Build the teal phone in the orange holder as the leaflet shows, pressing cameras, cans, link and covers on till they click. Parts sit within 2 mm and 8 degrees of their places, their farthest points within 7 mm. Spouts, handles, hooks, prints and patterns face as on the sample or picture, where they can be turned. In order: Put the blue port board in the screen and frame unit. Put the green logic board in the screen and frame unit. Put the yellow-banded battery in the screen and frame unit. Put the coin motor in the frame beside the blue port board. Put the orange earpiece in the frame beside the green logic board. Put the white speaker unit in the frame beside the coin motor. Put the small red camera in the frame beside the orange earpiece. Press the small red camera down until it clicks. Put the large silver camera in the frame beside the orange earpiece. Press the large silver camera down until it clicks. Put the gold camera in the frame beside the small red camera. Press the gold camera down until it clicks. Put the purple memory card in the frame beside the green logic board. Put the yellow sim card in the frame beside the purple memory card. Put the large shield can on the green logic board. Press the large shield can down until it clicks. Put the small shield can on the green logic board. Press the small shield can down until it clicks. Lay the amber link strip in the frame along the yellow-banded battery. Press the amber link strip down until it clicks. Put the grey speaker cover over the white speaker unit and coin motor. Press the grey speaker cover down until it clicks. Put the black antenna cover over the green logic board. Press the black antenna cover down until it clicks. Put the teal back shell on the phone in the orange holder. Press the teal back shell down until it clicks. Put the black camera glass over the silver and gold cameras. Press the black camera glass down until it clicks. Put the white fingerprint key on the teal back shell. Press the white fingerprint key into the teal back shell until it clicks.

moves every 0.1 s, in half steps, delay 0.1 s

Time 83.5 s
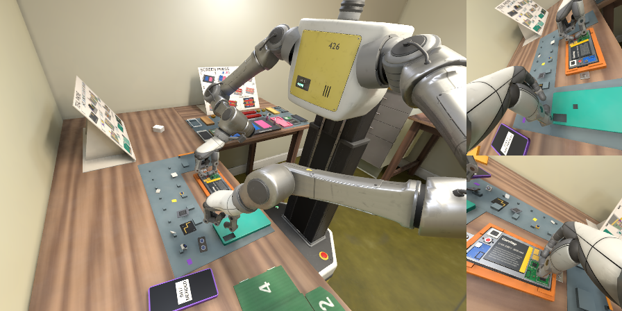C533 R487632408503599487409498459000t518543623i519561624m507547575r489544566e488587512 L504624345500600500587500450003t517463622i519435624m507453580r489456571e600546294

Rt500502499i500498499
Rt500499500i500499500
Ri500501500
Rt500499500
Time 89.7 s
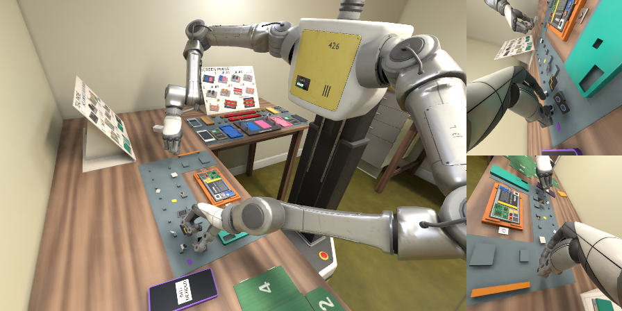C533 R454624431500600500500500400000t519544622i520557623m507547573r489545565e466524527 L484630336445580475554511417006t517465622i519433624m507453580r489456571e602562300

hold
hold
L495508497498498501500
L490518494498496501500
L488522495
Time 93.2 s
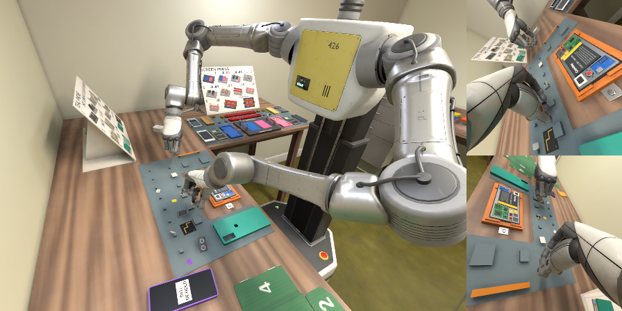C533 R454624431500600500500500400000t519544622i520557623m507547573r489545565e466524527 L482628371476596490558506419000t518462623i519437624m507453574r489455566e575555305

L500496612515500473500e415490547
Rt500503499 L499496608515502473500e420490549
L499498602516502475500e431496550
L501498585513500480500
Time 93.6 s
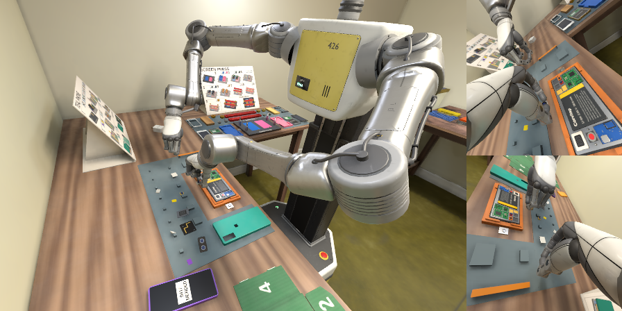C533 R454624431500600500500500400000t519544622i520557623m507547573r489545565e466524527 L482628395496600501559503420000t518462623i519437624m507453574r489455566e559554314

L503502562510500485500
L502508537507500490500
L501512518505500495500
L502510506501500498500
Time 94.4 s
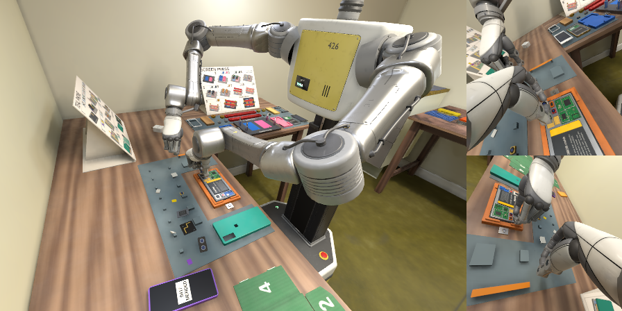C533 R454624431500600500500500400000t519544622i520557623m507547573r489545565e466524527 L482630410510599509559502419000t518462623i519437624m507453574r489455566e549555323

L506502498
L505504496500498500500
L505506496
L503506497
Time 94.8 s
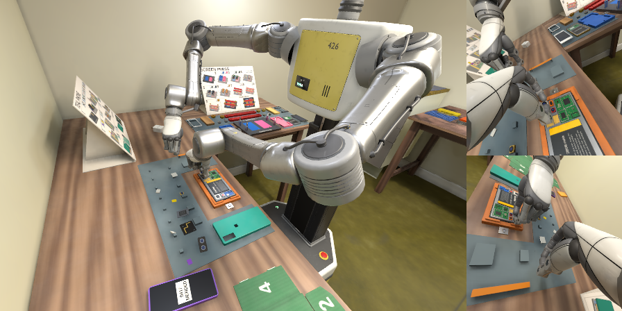C533 R454624431500600500500500400000t519544622i520557623m507547573r489545565e466524528 L483631410510599510560502420000t518462623i519437624m507453574r489455566e550556323

hold
hold
hold
Lt501498499i500501500
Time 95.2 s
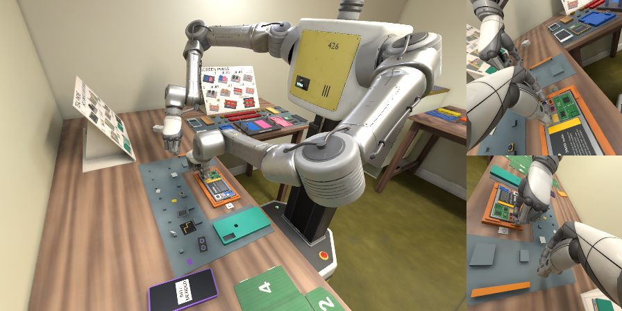C533 R454624431500600500500500400000t519544622i520557623m507547573r489545565e466524528 L483632409510599510560502420000t518462623i519437624m507453574r489455566e550556323

Lt500501500i500501500
Li500499500
hold
Lt500502500i500498500
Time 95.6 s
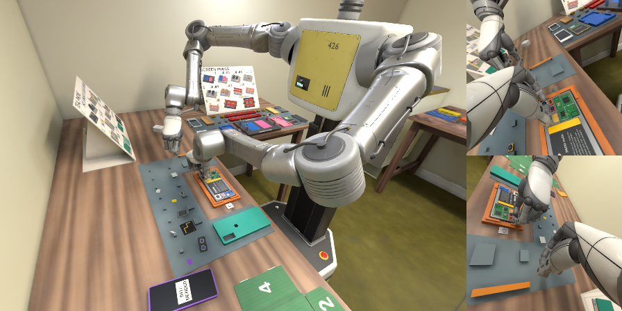C533 R454624431500600500500500400000t519544622i520557623m507547573r489545565e466524528 L483632409510599510560502420001t518462623i519437624m507453574r489455566e550556323

Lt500502500m500500501r500500501
Lm500500503r500501503
Rt500502499 L502498501m500500505r500501504
L502494501i499500500r500501504
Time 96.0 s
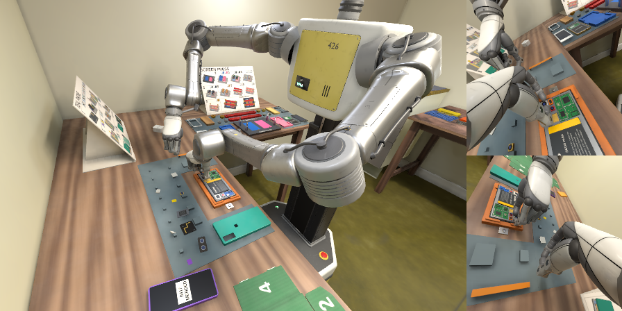C533 R454624431500600500500500400000t519544622i520557623m507547573r489545565e466524527 L483632409510599510560502420004t517464623i519435624m507453576r489456568e550557323

L502490499m499500503
Rt500502500 L502484499
L502480499r500500501
L502484499
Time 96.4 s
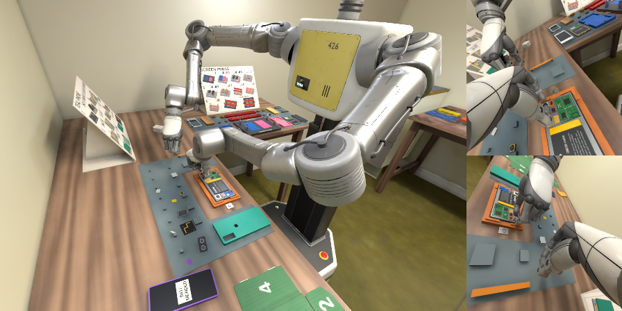C533 R454624431500600500500500400000t519544622i520557623m507547573r489545565e466524528 L483630409510599510560502420004t517464623i518435624m506453580r489457571e550556323

L504490499
hold
hold
hold
L500502500t501496500i501504500
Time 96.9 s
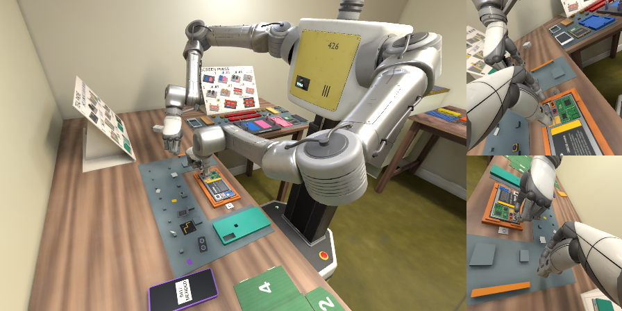C533 R454624431500600500500500400000t519544622i520557623m507547573r489545565e466524528 L483628409510599509560502420004t517464623i518435624m506453580r489457571e550555322

L499504498t501494500i501505500
L499504498498500499500i501506500
L499504496t501494500i500506500
L499506498t501495500i500506500
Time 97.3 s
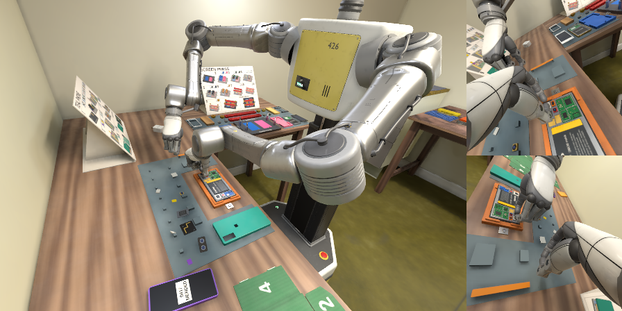C533 R454624431500600500500500400000t519544622i520557623m507547573r489545565e466524528 L482629409511599509560500420000t518459623i519440624m506453580r489457571e549555323

L502508499t500497499i500503499
L504508499t501493497i501507496m500500498r500500498
L504508499m500500496r500500497
L504508499t501496499i501504499r500500497
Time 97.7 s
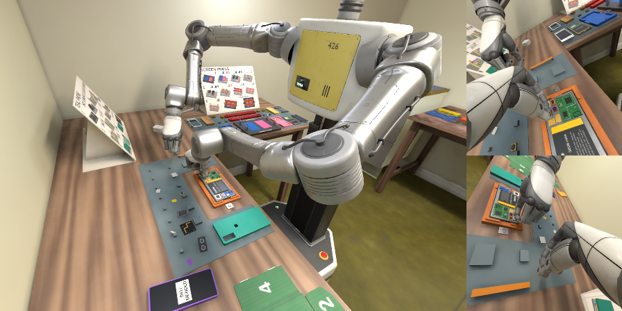C533 R454624431500600500500500400000t519544622i520557623m507547573r489545565e466524528 L482631409511599509560500420000t519455622i520443623m506453579r489457570e549555323

L504510499m500500497r500500497
L506514498t501493498i501506498m500500497r500500497
L506516498t501489496i501510495m500500497r500500497
L506516498t501489496m500500497r500499497
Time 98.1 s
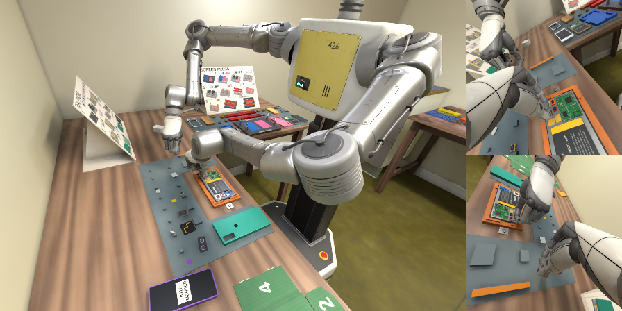C533 R454624431500600500500500400000t519544622i520557623m507547573r489545565e466524527 L482631409510599509560501420000t519455622i520444623m507453574r489456566e549556324

L505516496t501489496i502509496m500500497r500499497
Lt501489497m500500497r500499497
Lt501489497m500500497r500499497
L507512496t501490497
L506496498t500494498i500505498m500500501r500500501
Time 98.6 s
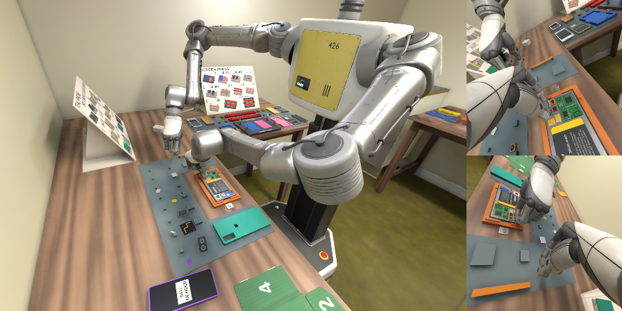C533 R454624431500600500500500400000t519544622i520557623m507547573r489545565e466524527 L481632409510599509560501420000t519455621i521444622m507453570r489455563e549556324

L506478498499496498500t499503500i499497500m500500507r500501506
L503468495500474500500t499508500i499492500m500500510r500502509
L499468490500452500500t499509500i499492500
L494480477501440502500i499494501m500499505r500500505
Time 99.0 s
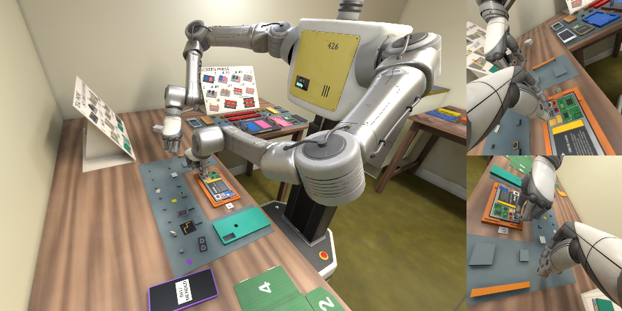C533 R454624431500600500500500400000t519544622i520557623m507547573r489545565e466524527 L482629409511599509562500422000t519456622i520442623m507454573r489456565e551556322

L483486463501436502500r500500502
L477494455501434502500m500500501
L474498451499436502500
L475500449499436502500
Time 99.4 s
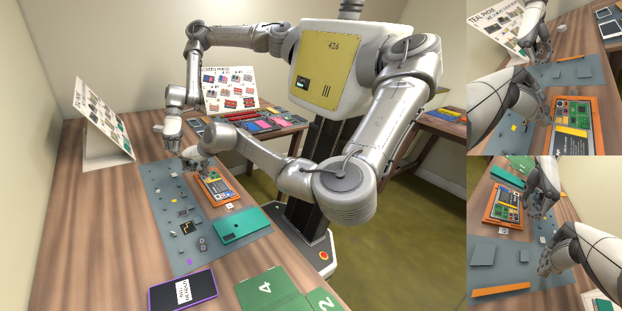C533 R454624431500600500500500400000t519544622i520557623m507547573r489545565e466524528 L478625402505599513592501460004t517464622i519435624m507453580r489457571e561569322

L475500449499436502500e517544524
L475502449499436502500e508538529
L474504451499434502500
L481510462500434500500
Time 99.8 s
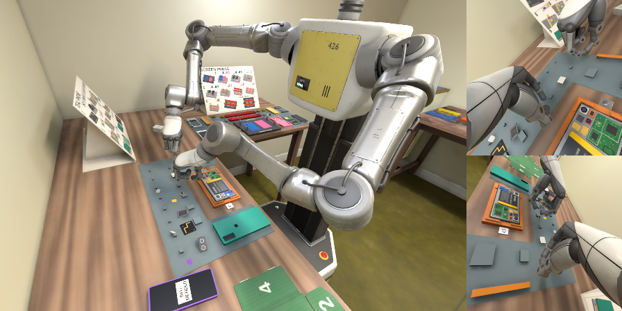C533 R454624431500600500500500400000t519544622i520557623m507547573r489545565e466524528 L472625391498599514600501504004t517464622i519435624m507453580r489457572e565579326

L489516474498436501500
L496516487498444501500
L501514496499454502500e491528548
L502508499499472502500
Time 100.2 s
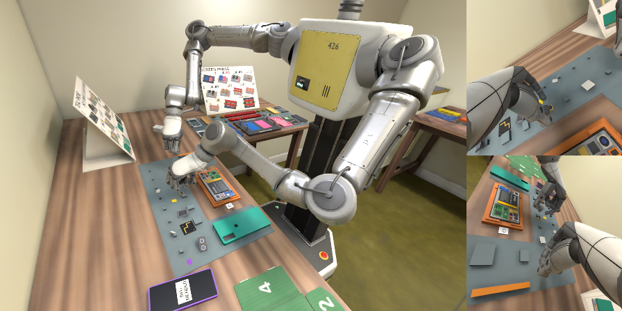C533 R454624431500600500500500400000t519544622i520557623m507547573r489545565e466524527 L469628385493599512588501547004t517464622i519435624m507453580r489457572e566588337

hold
hold
hold
L501510502
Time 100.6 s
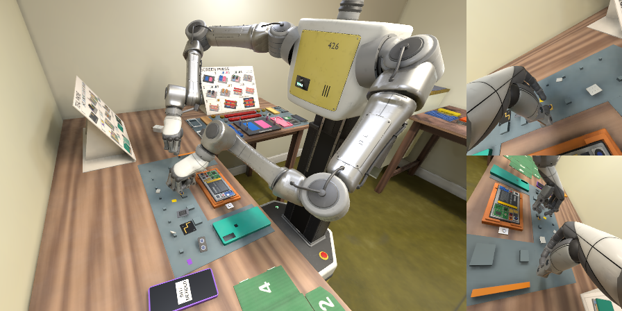C533 R454624431500600500500500400000t519544622i520557623m507547573r489545565e466524527 L469629385490599510582502557004t517464622i519435624m507453580r489457572e565590340

L499522502
L499526502
L498520501
L500514500
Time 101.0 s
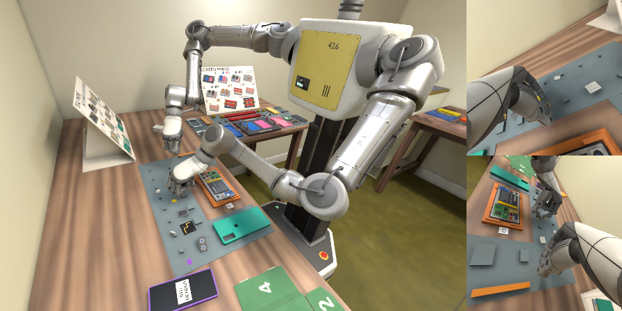C533 R454624431500600500500500400000t519544622i520557623m507547573r489545565e466524527 L468633386490599510582502557004t517464622i519435624m507453580r489457572e565591342

L502510499
hold
hold
hold
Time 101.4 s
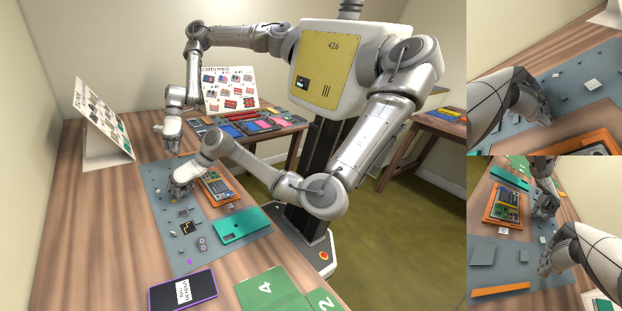C533 R454624431500600500500500400000t519544622i520557623m507547573r489545565e466524527 L468636386490599510582502557004t517464622i519435624m507453580r489457572e566591342

Lt500498500i500504500
Lt501496500i500505500
Li500505500
Lt501496501i501505500
Lt501496501i501505500
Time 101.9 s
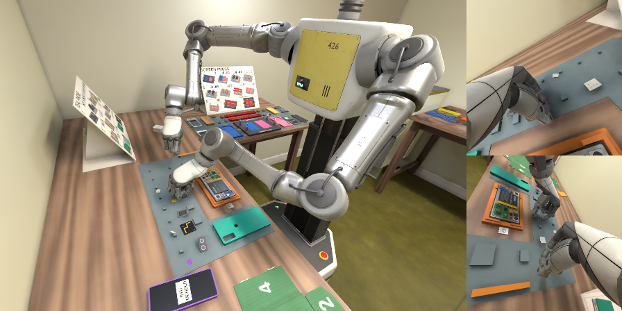C533 R454624431500600500500500400000t519544622i520557623m507547573r489545565e466524527 L468636386490599510582502557000t518461622i519439624m507453580r489457572e566591342

Lt500498499i500503498m500500499r500500499
Lm500500497r500500497
Lm500500496
Lr500500497
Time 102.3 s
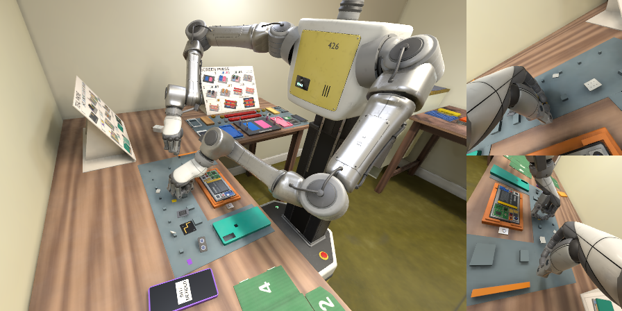C533 R454624431500600500500500400000t519544622i520557623m507547573r489545565e466524527 L468636386490599510582502557000t518461623i519440624m507453579r489457570e566591342

Lt500497499m500500497r500499497
hold
L502494499
L502486499
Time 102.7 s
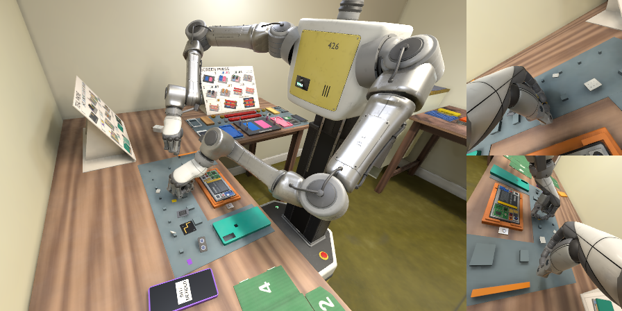C533 R454624431500600500500500400000t519544622i520557623m507547573r489545565e466524527 L468636386490599510582502557000t518462622i519439624m507453575r489456567e566591342

L504474501
L508462506500498500500e488488495
L521462523
L543472548500498500500
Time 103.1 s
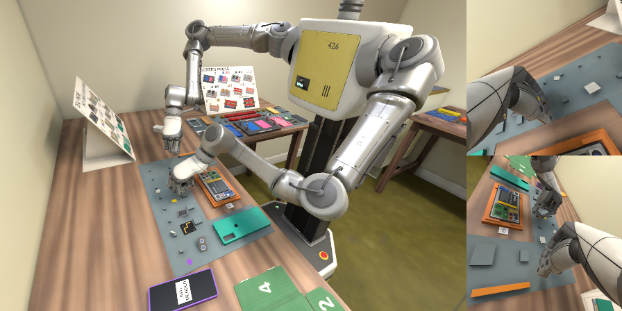C533 R454624431500600500500500400000t519544622i520557623m507547573r489545565e466524527 L468631386490599510582502558000t518462622i519439624m507453575r489456566e565590342

L558486567
L564494573499498498500e508526535
L555500563499498498500e505520532
L542506546e506516528
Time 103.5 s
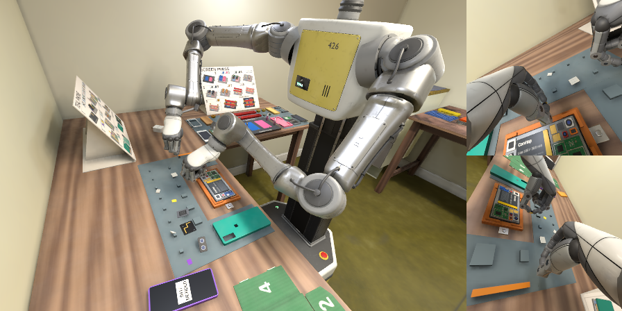C533 R454624431500600500500500400000t519544622i520557623m507547573r489545565e466524527 L477627397490599510581502558000t518462622i519439624m507453575r489456566e566594347

L527510528500498500500e505512519
L514514515
L505510505
L504506501
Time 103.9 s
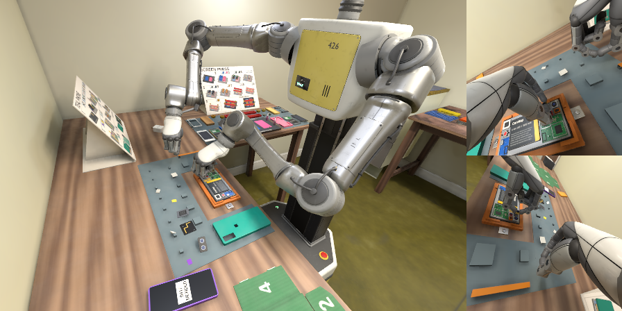C533 R454624431500600500500500400000t519544622i520557623m507547573r489545565e466524527 L484629405490599510580502560000t518462622i519439624m507453575r489456566e568597351

hold
hold
hold
L499502498500502500500
L499506498
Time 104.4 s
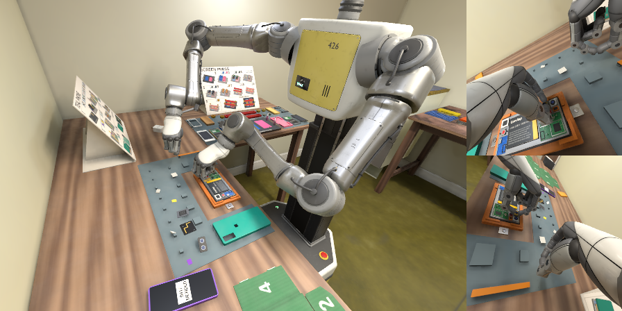C533 R454624431500600500500500400000t519544622i520557623m507547573r489545565e466524527 L484630406490599510580502560000t518462622i519439624m507453575r489456566e568598351

L501506498500502500500
L502504499
L502502499
hold
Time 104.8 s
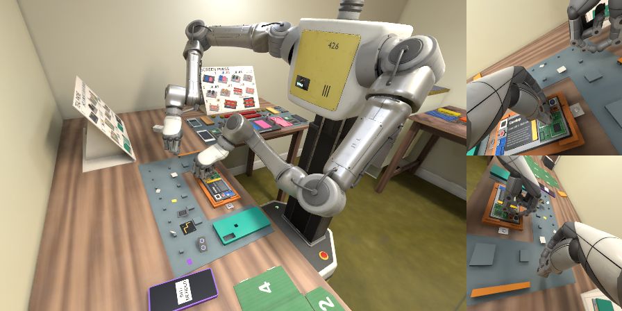C533 R454624431500600500500500400000t519544622i520557623m507547573r489545565e466524527 L484632405490599510581502559000t518462622i519439624m507453575r489456566e568597351

hold
hold
Lt500498500i500501500
Lt500499500i500500501
